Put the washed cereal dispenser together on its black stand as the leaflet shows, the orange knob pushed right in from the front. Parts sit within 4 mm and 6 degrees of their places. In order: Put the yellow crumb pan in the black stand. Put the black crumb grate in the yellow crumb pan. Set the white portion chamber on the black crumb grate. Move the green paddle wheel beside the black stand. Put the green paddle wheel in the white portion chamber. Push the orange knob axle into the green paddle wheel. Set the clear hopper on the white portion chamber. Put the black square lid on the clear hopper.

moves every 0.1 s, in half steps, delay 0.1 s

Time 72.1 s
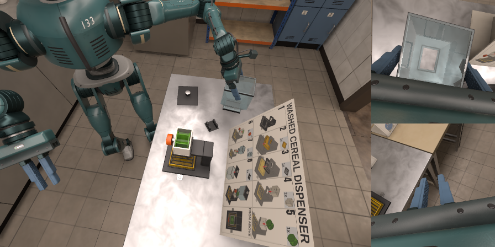C559 R418617273532567434410499456020e327568310 L564646380548587485471499404110e524601463

L500500500500500500460
L500500500500500500490
L500496500500500500490
L500478500500500500490
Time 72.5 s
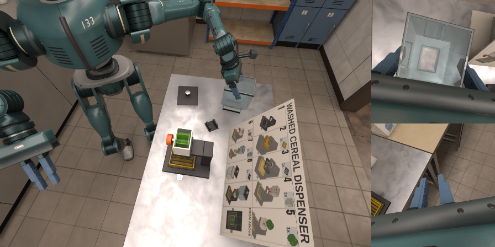C559 R418617273532567434410499456020e327568310 L564646380548587485471499404100e524601463

L497456497500502500500e501506497
L483440483500510500500e507502486
L470432467500520500500
L453430448500532500500
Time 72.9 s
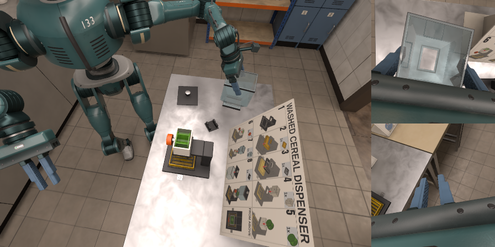C559 R418617273532567434410499456020e327568310 L561636378546587482466499406100e525601462

L439432434499542498500
L431432424499546498500
L431436424500546500500
L429438425498548501500
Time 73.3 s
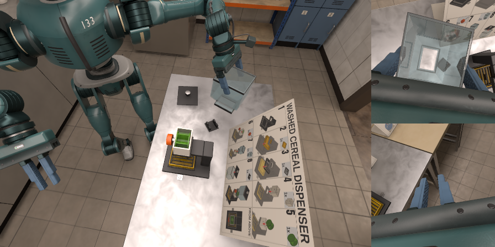C559 R418617273532567434410499456020e327568310 L548621363539586469438500421100e530596454

L427438424498548501500
L427438424500548500500
L428438423500548500500
L429440425498548501500e507442437
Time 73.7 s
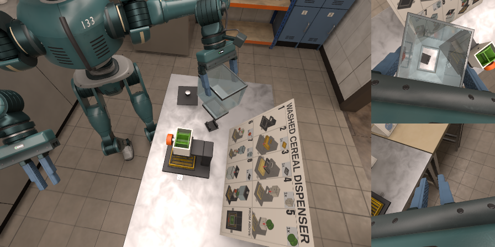C559 R418617273532567434410499456020e327568310 L530606344523587456412500453100e536583437

L427442426498548501500
L427444424498548501500
L426450422500548500500
L433462423498542501500
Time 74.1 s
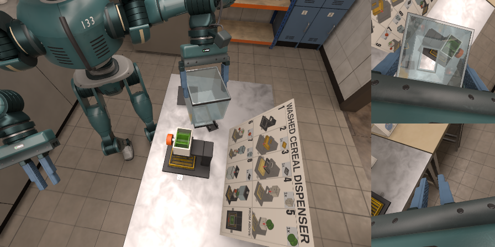C559 R418617273532567434410499456020e327568310 L516595330507587451401499483100e536574426

L440474429498538501500
L450488440498532501500e486474443
L464504454500524500500
L478516472500516500500
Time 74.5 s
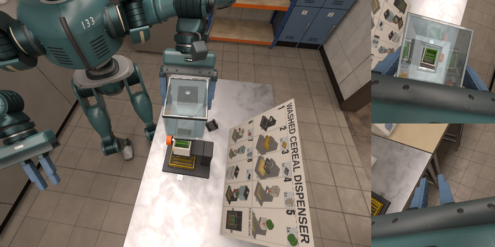C559 R418617273532568434410499456020e327568310 L503591314493587451401499513100e532565408

L492526490
L499518498
hold
hold
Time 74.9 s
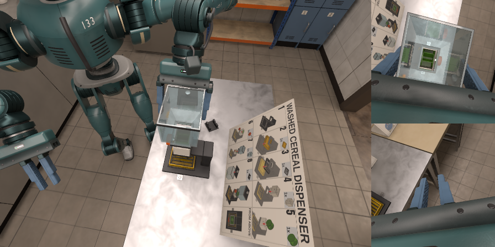C559 R418617273532567434410499455020e327568310 L502595313491587451401499516100e533567407

L501504502499500498500
L501508502499502496500
L500514500
L498518501
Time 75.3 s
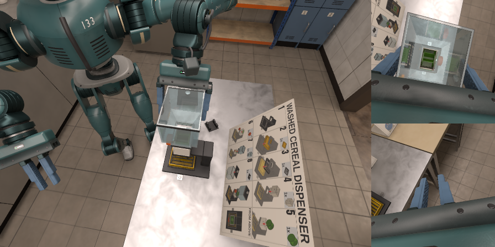C559 R418617273532567434410499456020e327568310 L502596313492587450401501516100e533567407

L500522500
L501522502
L501520502
L500514500
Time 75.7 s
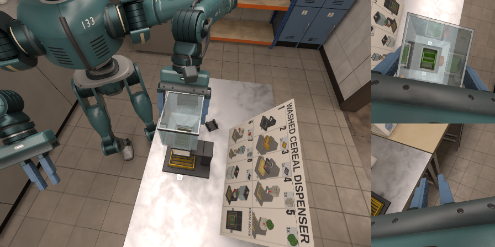C559 R418617273532567434410499456020e327568310 L502601313492587451401501516100e534569408

L500508500
hold
hold
L500502500500500500510
hold
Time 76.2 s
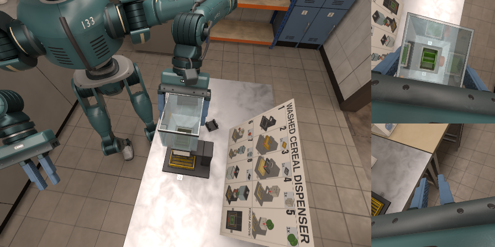C559 R418617273532567434410499456020e327568310 L502602313492586450401500516100e534570408

L500500500
L500494504
L501478513
L504462522
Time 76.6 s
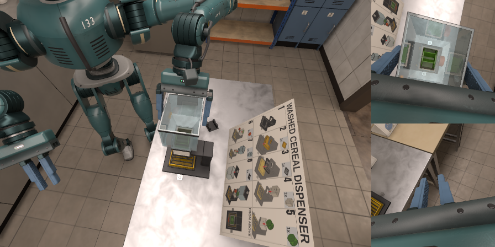C559 R418617273532568434410499456020e327568310 L502602313492587450401500516110e534570408

L507446540500504500500e501488530
L510442556502508499500e502490542
L513460564502510499500
L513488566504514499500
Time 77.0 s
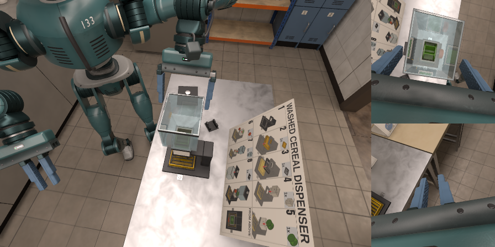C559 R418617273532567434410499455020e327568310 L503590323491587451402501520110e535569417

L513522575504522499500
L511550582504526499500
L513570585504528500500
L510580584504530500500
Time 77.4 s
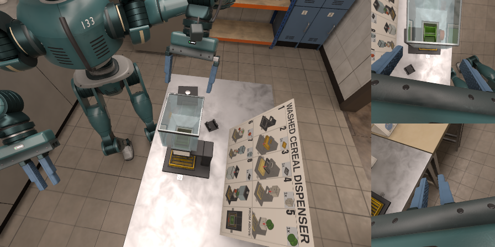C559 R418617273533567434410499455020e326568310 L506595338485588454406502534110e536576428

L509584582503530501500
L509586582502528499500
L509586582502528499500
L509586582503528501500e460558583
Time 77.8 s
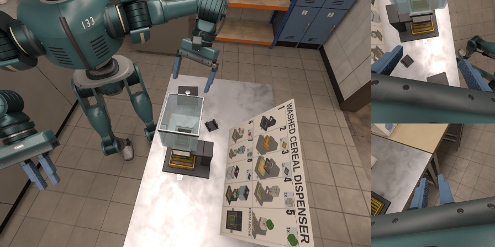C559 R418617273533567434410499455020e326568310 L508613356476589460416501554110e533591448

L509586582501528502500e452556575
L508586581499530503500e446548575
L509586582499530503500e442540566
L509586582500528500500
